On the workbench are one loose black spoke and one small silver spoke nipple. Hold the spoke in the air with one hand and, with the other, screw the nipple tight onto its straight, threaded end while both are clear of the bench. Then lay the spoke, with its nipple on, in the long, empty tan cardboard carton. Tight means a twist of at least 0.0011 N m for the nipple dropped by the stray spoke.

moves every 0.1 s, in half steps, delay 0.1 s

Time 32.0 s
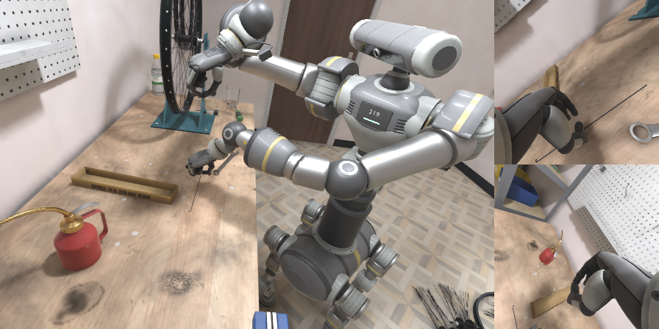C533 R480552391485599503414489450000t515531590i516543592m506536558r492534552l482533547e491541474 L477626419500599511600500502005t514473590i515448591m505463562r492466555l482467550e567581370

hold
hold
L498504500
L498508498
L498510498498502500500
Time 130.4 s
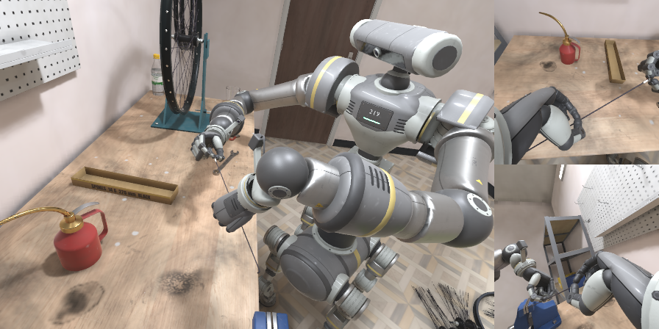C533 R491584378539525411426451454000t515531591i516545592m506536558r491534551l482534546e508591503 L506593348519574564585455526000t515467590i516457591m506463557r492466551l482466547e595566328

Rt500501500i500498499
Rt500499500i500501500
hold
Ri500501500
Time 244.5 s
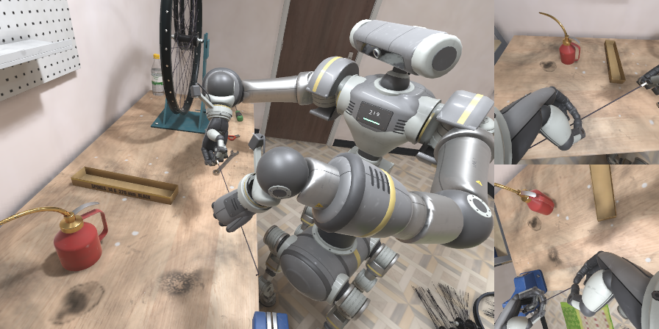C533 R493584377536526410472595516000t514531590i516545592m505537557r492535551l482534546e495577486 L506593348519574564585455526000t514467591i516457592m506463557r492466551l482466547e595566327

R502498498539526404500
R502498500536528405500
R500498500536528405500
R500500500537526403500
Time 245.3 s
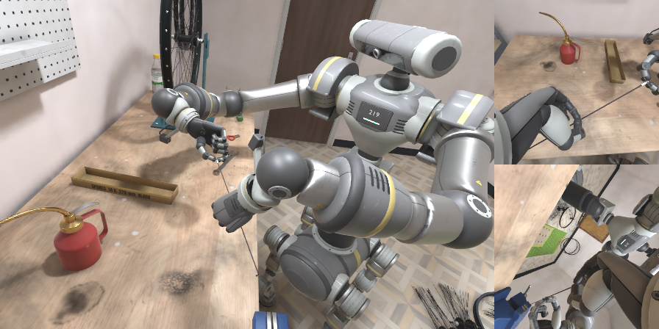C533 R493583376537527411590512541000t514531590i516545592m505537557r492535551l482534546e494583469 L506593348519574564585455526000t514467591i516457592m506463557r492466551l482466547e595566327

R498500500537528403500
R498500498536528405500
R498500500536528405500
R500500500537528403500
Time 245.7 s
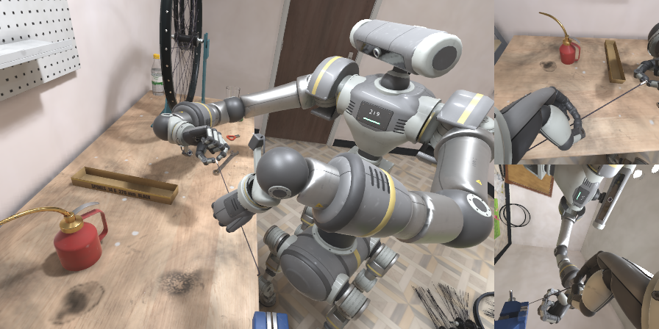C533 R493583376537527411577438513000t514531590i516545592m505537557r492535551l482534547e498590475 L506593348519574564585455526000t514467591i516457592m506463557r492466551l482466547e595566328

R500500500535528403500
R498502500534528405500
R498502500536528405500
R498502500536528405500
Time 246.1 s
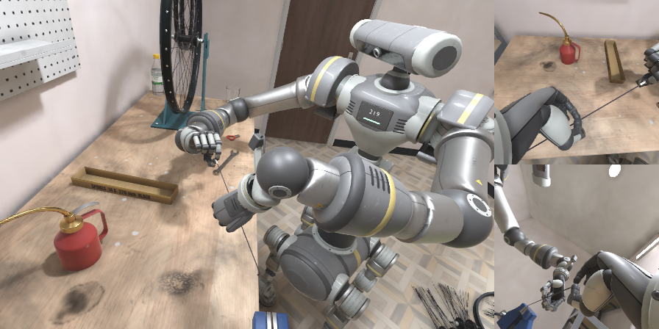C533 R493583376538526411514404478000t514531590i516545592m505537557r492535551l482534547e503593489 L506593348519574564585455526000t514467591i516457592m506463557r492466551l482466547e595566328

R500502500536528405500
R500504500537528403500
R500504500535528411500
R500504500524518446500
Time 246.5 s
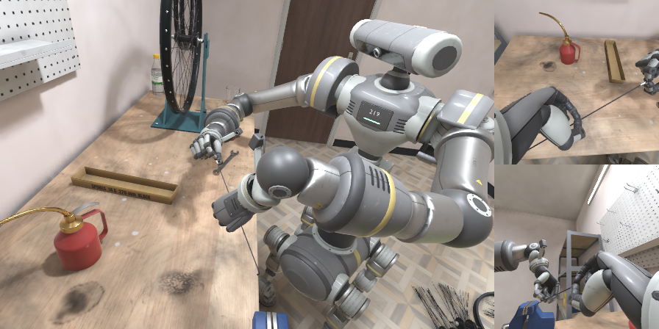C533 R493584376538525411442431456000t514531590i516545592m505537557r492535551l482534547e507593500 L506593348519574564585455526000t514467591i516457592m506463557r492466551l482466547e595566328

hold
hold
hold
hold
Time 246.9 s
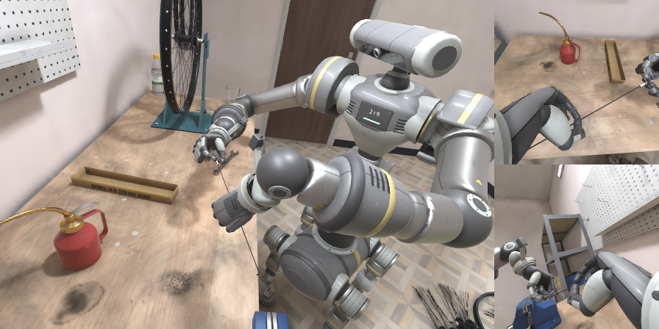C533 R493584376537526411425452455000t514531590i516545592m505537557r492535551l482534547e509594502 L506593348519574564585455526000t514467591i516457592m506463557r492466551l482466547e595566328

Rt500501500i500499500
Rt500499500i500501500
hold
Rt500498500i500502500
Rt500498500i499503500m500500501
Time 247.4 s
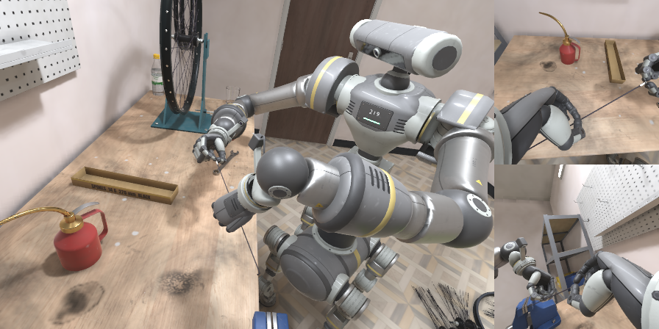C533 R493584376537526411425452455000t514530590i516546592m505537557r492535551l482534547e509594501 L506593348519574564585455526000t514467591i516457592m506463557r492466551l482466547e595566328

Rt500496500i499506500m500500502r500500502l500500501
Rt500497500
Rt500499500m500500502l500500501
Rm500500502r500500502l500500501
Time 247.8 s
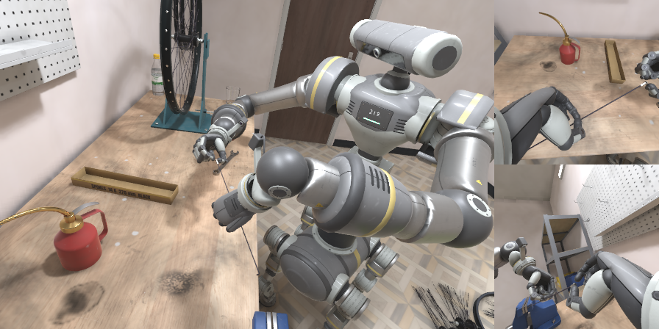C533 R493584376537526411425451455004t514527590i515551592m505537559r492534552l482534547e509595501 L506593348519574564585455526000t514467591i516457592m506463557r492466551l482466547e595566328

Rm500500502l500500501
Rm500500502r500500502l500500501
R500498500497498505500m500500502l500500501
R498498500484488539500
R498498500469478577500r500499501l500500501
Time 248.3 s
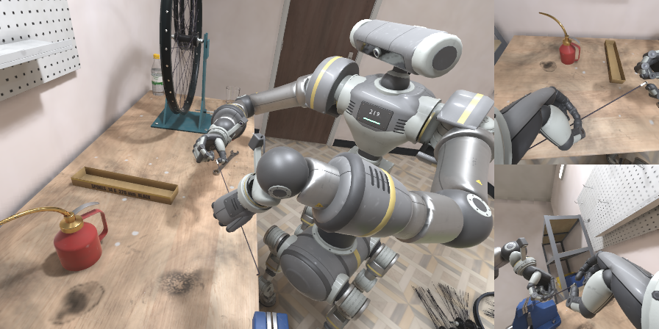C533 R493584376537526411426450455004t514527590i515552592m505536562r492534555l482534549e509594501 L506593348519574564585455526000t514467591i516457592m506463557r492466551l482466547e595566328

R500498500464472595500
R502498500463472597500
R502498500464472595500l501499501
R502498500464470595500
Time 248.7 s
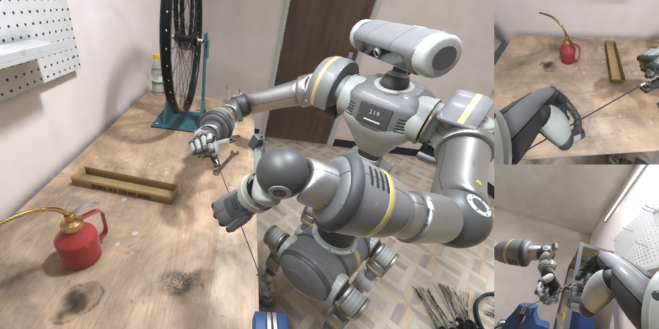C533 R492583376537526411483407466004t514527590i515552592m505536562r492533556l482534550e504592495 L506593348519574564585455526000t514467591i516457592m506463557r492466551l482466547e595566328

R502498498463470597500
R504500499463472597500
R504498501464472595500
R504498503464470595500
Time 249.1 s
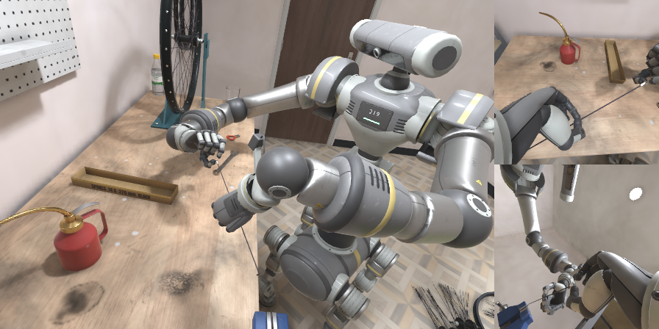C533 R493583376537526411556417499004t514527590i515552592m505536562r492533556l483533550e500591481 L506593348519574564585455526000t514467591i516457592m506463557r492466551l482466547e595566328

R504500503463472597500
R504502501465472597500
R502500500466472595500
R502500500464472595500
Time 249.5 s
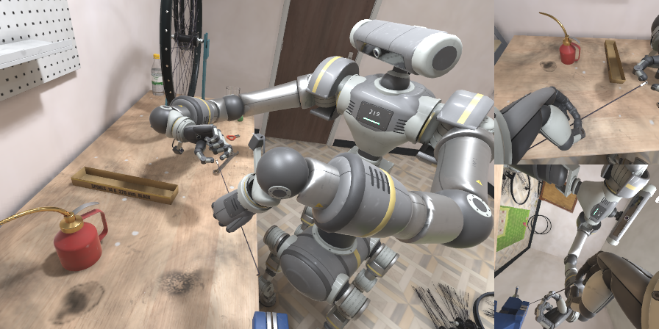C533 R493583376537526411592480532004t514527590i515552592m505536562r492533556l483533550e495585471 L506593348519574564585455526000t514467591i516457592m506463557r492466551l482466547e595566328

R502502502463472597500
R502502502463472597500
R502502502464472595500
R500502500464472595500
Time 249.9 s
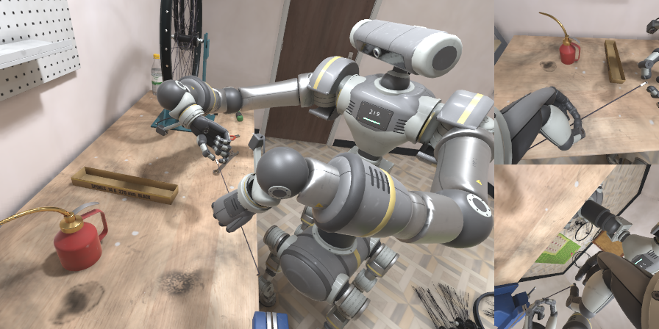C533 R494584376537527411570555546004t514527590i515552592m505536562r492533556l483533550e493579471 L506593348519574564585455526000t514467591i516457592m506463557r492466551l482466547e595566328

R498502500463472597500
R498502502463474597500
R500502502462474594500
R498502500464472595500
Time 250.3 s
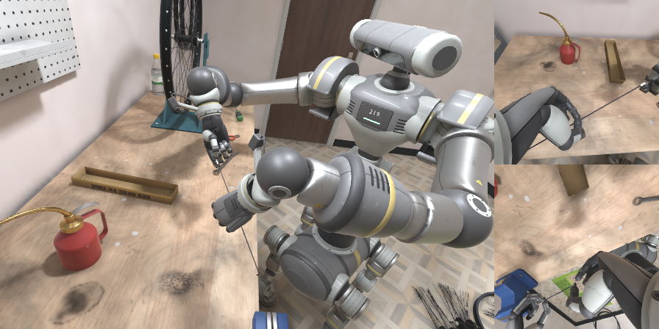C533 R494584377536527411503595530004t514527590i515552592m505536562r492533556l483533550e494577480 L506593348519574564585455526000t514467591i516457592m506463557r492466551l482466547e595566328

R496502499463472597500
R498500500463472597500
R498500502464472595500e523496558
R496500499462474594500
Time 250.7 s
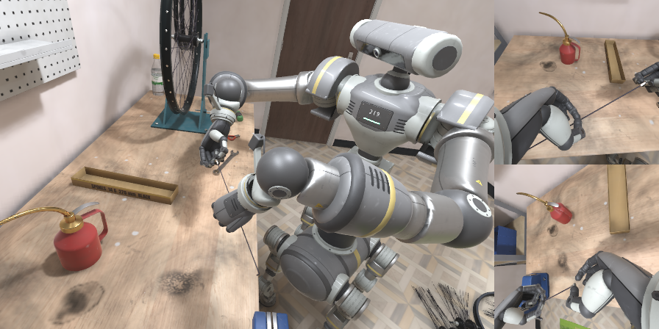C533 R493584376537527411434575495004t514527590i515552592m505536562r492533556l483533550e497577493 L506593348519574564585455526000t514467591i516457592m506463557r492466551l482466547e595566328

R496498499461474596500
R498498500465474589500
R500500500478484555500
R500500500492494519500
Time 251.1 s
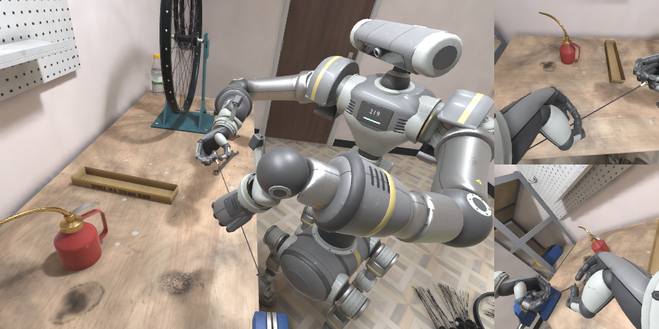C533 R493584376537526411407509464004t514527590i515552592m505536562r492533556l483533550e502579502 L506593348519574564585455526000t514467591i516457592m506463557r492466551l482466547e595566328

hold
hold
hold
Rt500503501i500496500
Rt501504500i501495500
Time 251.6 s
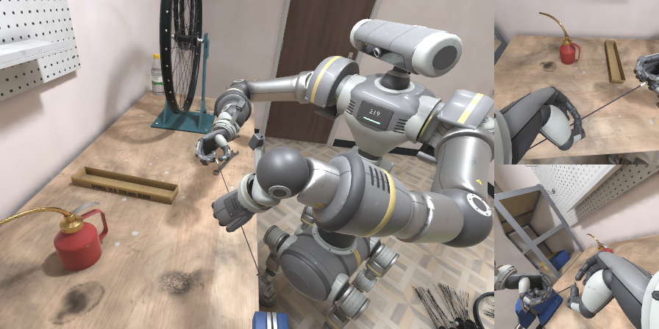C533 R493584376537526411408500461004t514527590i515552592m505536562r492533556l483533550e503581503 L506593348519574564585455526000t514467591i516457592m506463557r492466551l482466547e595566328

R500500498i501495500
Rt500503500i501495500
Rt500503500i501495499
Rt500498500i500499499
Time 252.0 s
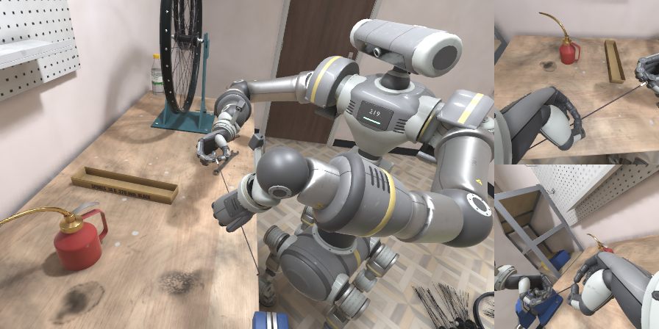C533 R493584376537526411408500462000t515531590i516547592m505536562r492533556l483533550e503581502 L506593348519574564585455526000t514467591i516457592m506463557r492466551l482466547e595566328

R500500500t500501498i500498498m500500499r500501498l500500499
Rm500500497r500500498l500500498
Rt500502499i500497499r500500497
Rm500500497l500500498
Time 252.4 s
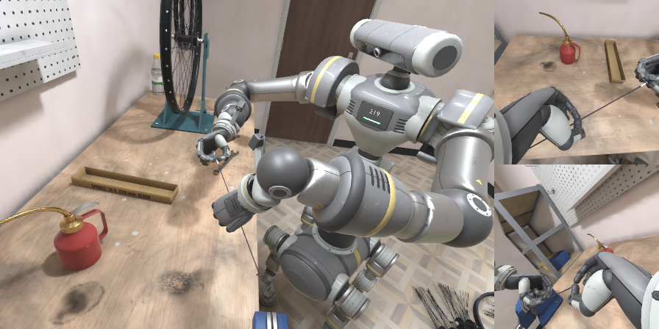C533 R493584376537526411408500462000t515531590i516545591m505536561r492534554l482533550e503581502 L506593348519574564585455526000t514467591i516457592m506463557r492466551l482466547e595566328

Rm500500498r500500498
Rm500500498r500501498l500501498
hold
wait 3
R498500500506506479500e497504495
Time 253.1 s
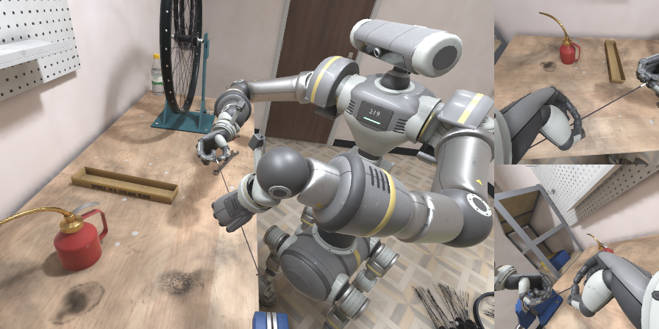C533 R493584376537526411408500462000t514531590i516545592m505537558r492534551l482534546e503581502 L506593348519574564585455526000t514467591i516457592m506463557r492466551l482466547e595566328

R498500500520518445500
R502500500531524421500
R506500501535526409500
R504502501538526406500
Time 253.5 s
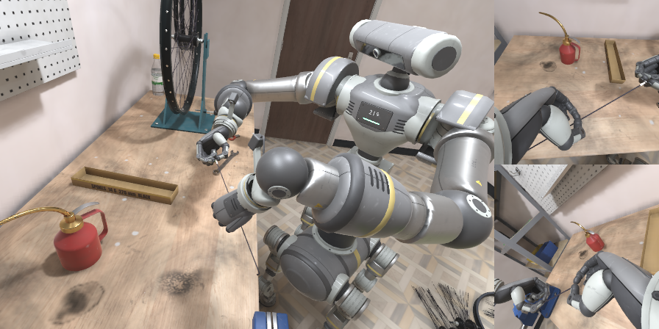C533 R493584376536525410411538475000t514531590i516545592m505537557r492534551l482534546e501580499 L506593348519574564585455526000t514467591i516457592m506463557r492466551l482466547e595566327

R502500500538526406500
R502500500536526405500
R504500501537526403500
R504498501539526404500
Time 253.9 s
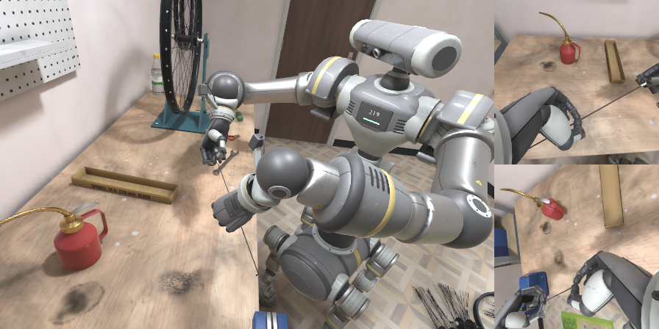C533 R493584376536526410458590509000t514531590i516545592m505537557r492534551l482534546e496579487 L506593348519574564585455526000t514467591i516457592m506463557r492466551l482466547e595566328

R502498498538526406500
R502498498536526405500
R502498500536528405500e495496466
R500498500531524421500
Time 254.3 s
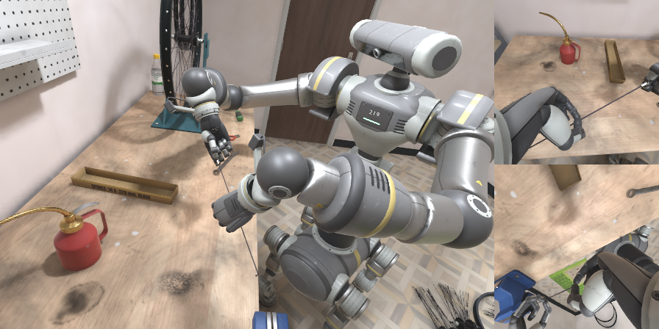C533 R494584376537526411532586539000t514531590i516545592m505537557r492534551l482534546e494580475 L506593348519574564585455526000t514467591i516457592m506463557r492466551l482466547e595566328

R500498500517512459500
R500502500504502489500
hold
hold
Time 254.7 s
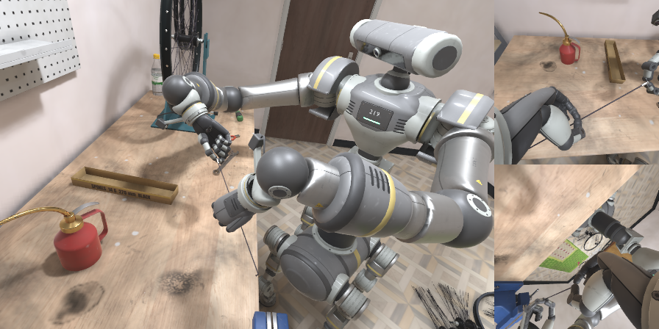C533 R494584376537527411564562545000t514531590i516545592m505537557r492534551l482534546e493579472 L506593348519574564585455526000t514467591i516457592m506463557r492466551l482466547e595566328

hold
hold
R502500500
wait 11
R500500500514512462500
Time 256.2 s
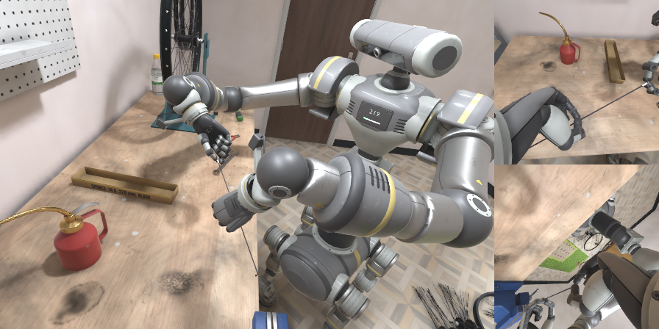C533 R494584377537527411564562545000t514531590i516545592m505537557r492534551l482534546e493579472 L506593348519574564585455526000t514467591i516457592m506463557r492466551l482466547e595566328

R500500500531522423500
R498500500535526411500
R498498498533526411500
R498498500533526411500
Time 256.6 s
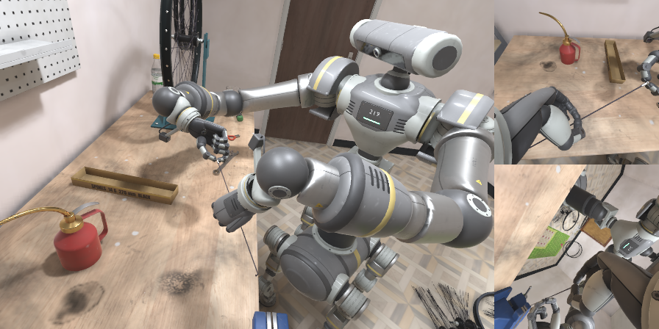C533 R494584376537527411589518542000t514531590i516545592m505537557r492534551l482534546e494583470 L506593348519574564585455526000t514467591i516457592m506463557r492466551l482466547e595566328

R498500500535526411500
R498500500535526411500
R498500500533526411500
R498500500533526411500
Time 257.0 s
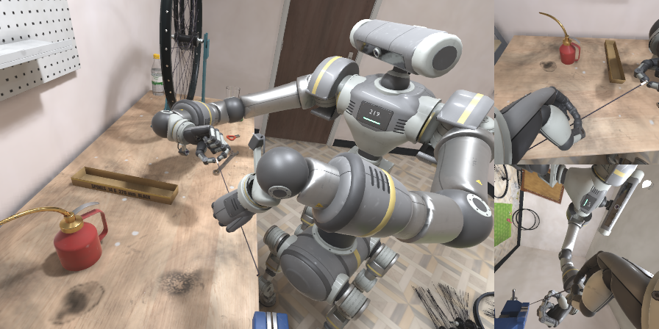C533 R493583376537527411583447519000t514531590i516545592m505537557r492534551l482534546e497589474 L506593348519574564585455526000t515467591i516457592m506463557r492466551l482466547e595566328

R498502500532524417500i501497498
R500502500519516449500t500502500i500499500
R500500500506506483500i500499500
hold
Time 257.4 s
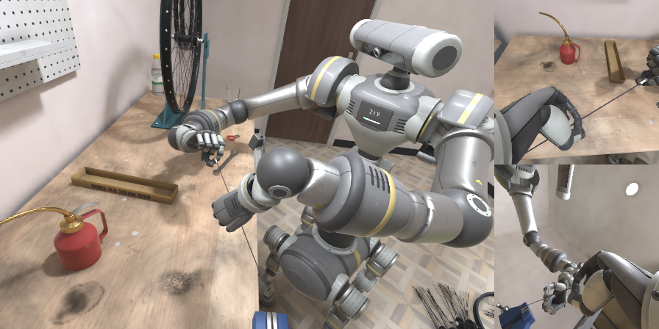C533 R493583376537526411542410491000t514532590i516543590m505536557r492534551l482534546e501594483 L506593348519574564585455526000t515467591i516457592m506463557r492466551l482466547e595566328

Ri500498499
R500500500500500500500t500502499
hold
hold
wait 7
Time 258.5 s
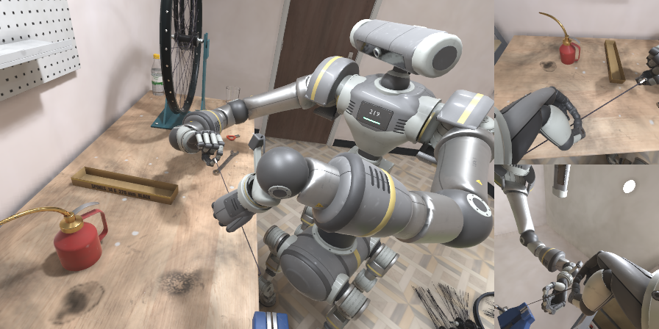C533 R493583376537526411541409490000t514533590i516543591m505536557r492534551l482534546e501594484 L506593348519574564585455526000t515467591i516457592m506463557r492466551l482466547e595566328

hold
Rt501501500i500499500
Rt501498500i500503500m500500502r500500502l500500501
Rt500495501i499507501m500500504
Rt500494500i499508500m500500504l500500501
Rm500500502r500500502l500500501
Rt500498500m500500502l500500501
Rl500500501
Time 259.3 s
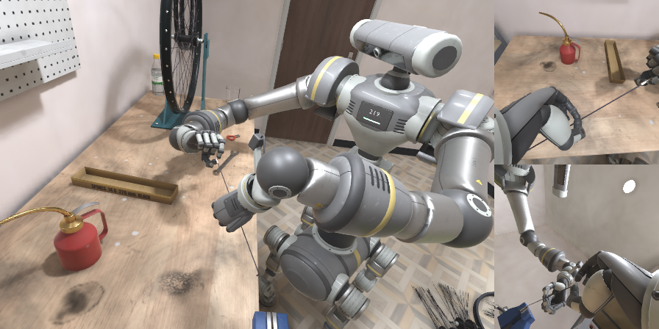C533 R493583376537526411541409490003t515528590i515550591m505536561r492534553l482534548e501594484 L506593348519574564585455526000t515467591i516457592m506463557r492466551l482466547e595566328

Rr500500501l500500501
hold
Rl500499502
R498498500502498500500
R495496497504494499500
R495494495494488521500
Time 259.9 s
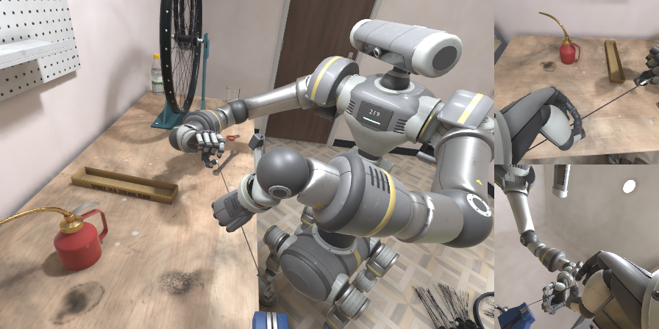C533 R493583376538527411541409490004t514527590i515551591m505536563r492534555l482533550e501594483 L506593348519574564585455526000t515467591i516457592m506463557r492466551l482466547e595566328

R498496498475478560500
R500498500463472586500
R502500500460470594500
R502500500459470596500
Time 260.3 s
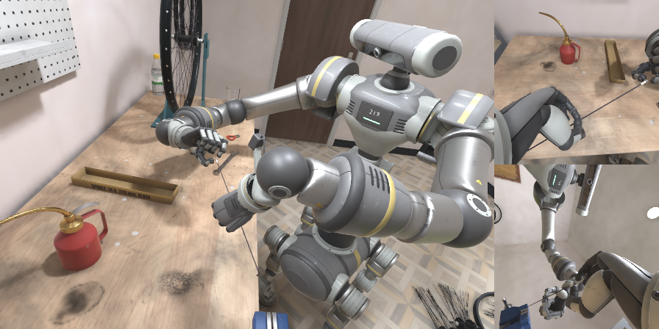C533 R492582376540528413572432512004t514527590i515551591m505536563r492534555l482533550e498591474 L506593348519574564585455526000t515467591i516457592m506463557r492466551l482466547e595566328

R502500500460470594500
R502500500471476571500
R500500500487490534500
hold
